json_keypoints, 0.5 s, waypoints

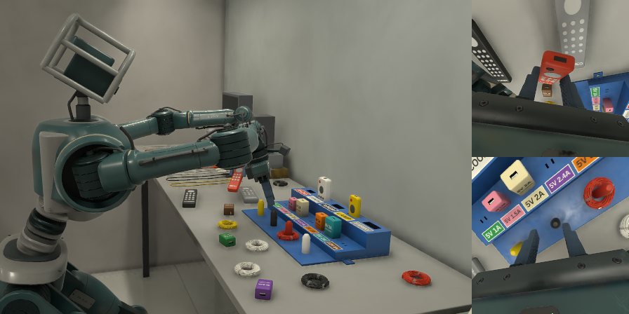R 544 -80 78, 30 -12 -95, -39 -92 0, 41. L 543 217 90, -18 -27 -95, 82 -57 0, 35. Base. Camera 16 -1301 463, 32 93 -19, 95 -32 2
{"right": {"points": [508.4, -65.6, 192.1, 555.7, -51.8, 78.5, 532.2, -108.0, 78.2]}, "left": {"points": [565.1, 248.8, 203.6, 565.8, 201.1, 90.1, 520.6, 232.6, 90.0]}, "base": [0.0, 0.0, 0.000]}

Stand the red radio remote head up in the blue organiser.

{"right": {"points": [482.1, -149.0, 202.2, 493.0, -116.7, 83.2, 449.7, -159.6, 83.1]}, "left": {"points": [588.7, 135.3, 248.8, 605.7, 133.2, 129.6, 594.7, 150.3, 129.5]}, "base": [0.0, -0.1, 0.000]}
